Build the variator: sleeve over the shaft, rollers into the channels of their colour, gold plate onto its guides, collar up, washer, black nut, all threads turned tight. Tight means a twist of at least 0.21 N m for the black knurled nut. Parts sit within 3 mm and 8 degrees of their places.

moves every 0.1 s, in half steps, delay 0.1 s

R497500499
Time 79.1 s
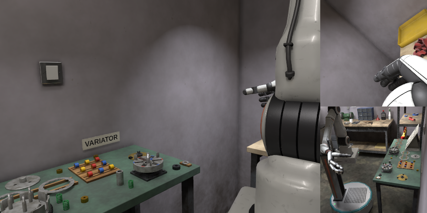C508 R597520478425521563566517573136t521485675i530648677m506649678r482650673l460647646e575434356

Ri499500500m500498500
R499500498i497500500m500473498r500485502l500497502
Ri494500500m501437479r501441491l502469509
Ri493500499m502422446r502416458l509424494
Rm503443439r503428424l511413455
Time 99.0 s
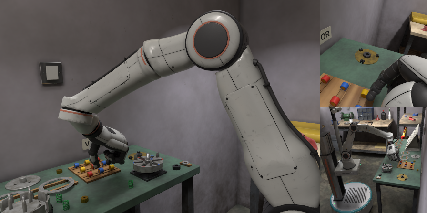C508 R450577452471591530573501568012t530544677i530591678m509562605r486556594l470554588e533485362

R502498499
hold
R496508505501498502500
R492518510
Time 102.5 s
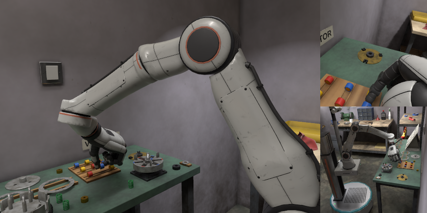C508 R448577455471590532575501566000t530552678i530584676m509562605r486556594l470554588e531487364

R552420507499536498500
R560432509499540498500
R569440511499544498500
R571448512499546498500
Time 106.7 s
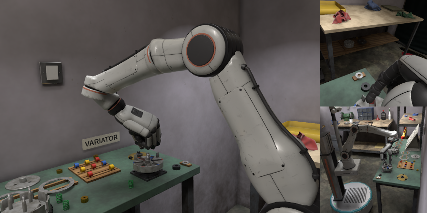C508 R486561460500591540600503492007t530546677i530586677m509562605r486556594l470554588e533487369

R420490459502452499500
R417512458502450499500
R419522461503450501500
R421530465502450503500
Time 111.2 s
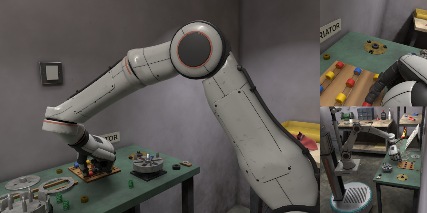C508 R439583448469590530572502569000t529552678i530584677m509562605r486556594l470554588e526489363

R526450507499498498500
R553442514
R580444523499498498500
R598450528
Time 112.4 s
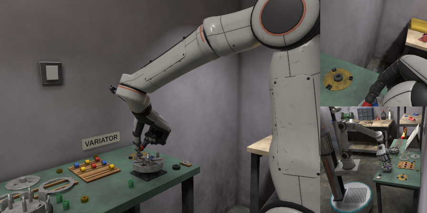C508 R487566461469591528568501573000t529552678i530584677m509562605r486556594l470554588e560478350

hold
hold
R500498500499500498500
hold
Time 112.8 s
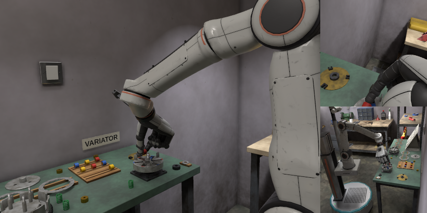C508 R488568461470591528569500573000t529552678i530584677m509562605r486556594l470554588e560478351

R500504500498500501500
R502512499498498504500
R502516499498498504500
R502516499
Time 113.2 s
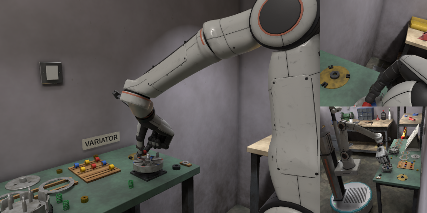C508 R488570461469591526568502573000t529552678i530584677m509562605r486556594l470554588e560478351

R502514499
R503512501
hold
R500502500
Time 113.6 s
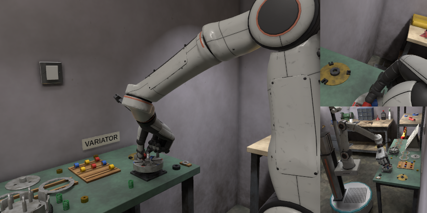C508 R488573461469591526568502573000t530552678i530584677m509562605r486556594l470554588e559478352

hold
hold
hold
hold
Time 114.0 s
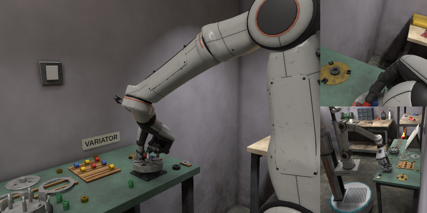C508 R488573461469591526568502573000t530552678i530584677m509562605r486556594l470554588e559478352

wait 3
Rt505498499i500502500
Rt506498499i499502500
Rt506498499i499502500
R501498497t503496500i499502500
Rt501494501i500502500
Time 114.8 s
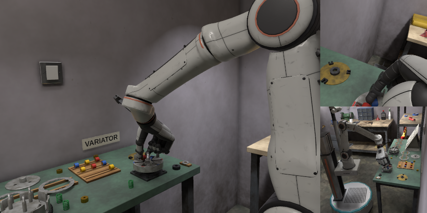C508 R488573461469591526568502573002t535550677i529586677m509562605r486556594l470554588e559478352

Rt499492501i501502500
Rt497491502i501502500
Rt495492501
R500500500t495496501
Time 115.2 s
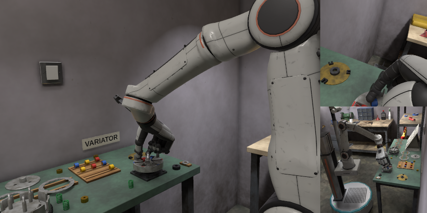C508 R488573461469591526568502573012t533542678i530588677m509562605r486556594l470554588e559478352

Rt498502499
Rt500504499i500498500
Rt501505499
R502494499t500503499i500498500
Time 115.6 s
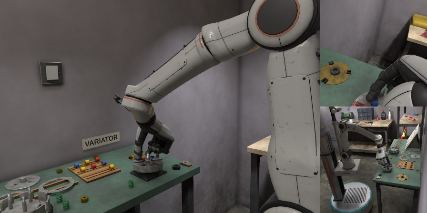C508 R488573461469591526568502573011t530543678i530588677m509562605r486556594l470554588e559478352

R500470500
R490444499
R463432497500502500500
R431438496
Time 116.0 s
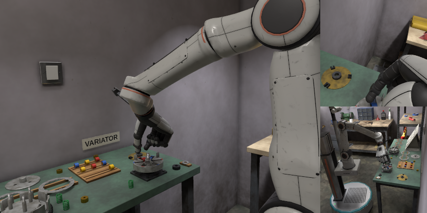C508 R484563461468591527568502573008t530546677i530587677m509562605r486556594l470554588e559478351

R404468494503504501500
R390504494
R386532496502504503500
R390546498502504503500
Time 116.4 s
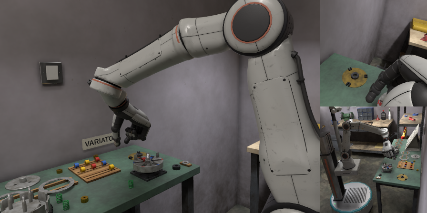C508 R462561460469591529571502571008t530546677i530587677m509562605r486556594l470554588e545481360

R401556501502504503500
R413558505504502502500
R437554509
R463542512502500503500
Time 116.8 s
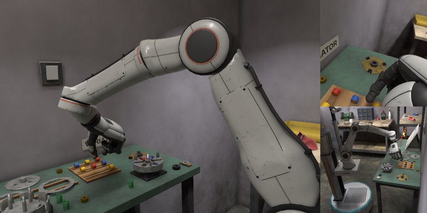C508 R443574461470590531573501569008t530545677i530587677m509562605r486556594l470554588e527489367

R485522510
R498506504
hold
R502498499
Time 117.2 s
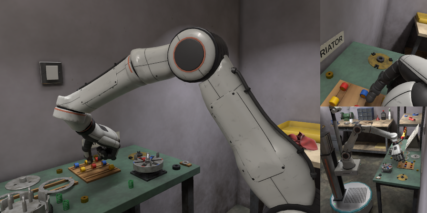C508 R440576463469590532573501569008t530545677i530587677m509562605r486556594l470554588e525490368

R500500500
R497508507
R493518511
R491524513
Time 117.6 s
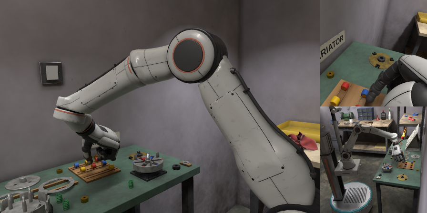C508 R439579464469590531572501569008t530545677i530587677m509562605r486556594l470554588e524491369

R491522513
R494514509
R496510505
R499504503
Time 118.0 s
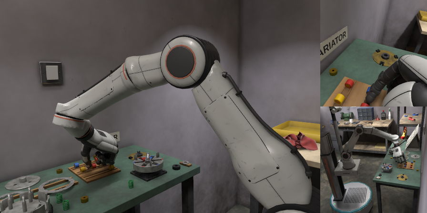C508 R437583466469590531573501569008t530545677i530587677m509562605r486556594l470554588e521494371

hold
hold
hold
Rt498502501i500498500
Ri500495498
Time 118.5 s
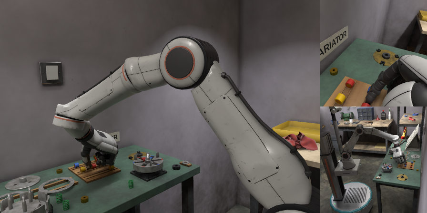C508 R437583466469590531573501569008t530545677i530587677m509562605r486556594l470554588e521494371

Rt499502501i500495498
Rt500504500i500495498
Rt501505499
Rt501506499
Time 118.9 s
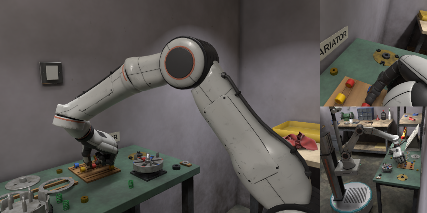C508 R437583466469590531573501569003t528547678i530582675m509562605r486556594l470554588e521494371

Rt502507499
Ri501497500
Rt502507499i501497500
Rt502509498
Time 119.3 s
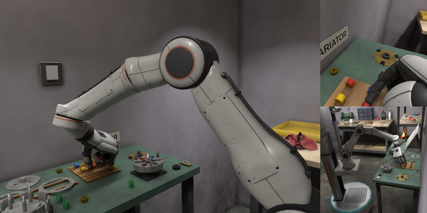C508 R437583466469590531573501569001t529551678i531583676m509562605r486556594l470554588e521494371

Rt502509498
hold
R504494500499498498500
R513472499497494499500
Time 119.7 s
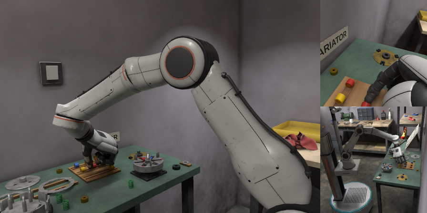C508 R437583466469590531572501569000t530552678i532584677m509562605r486556594l470554588e521493371

R526444500496488498500
R554428499493478493500
R574426498491466489500
R585430496490458488500
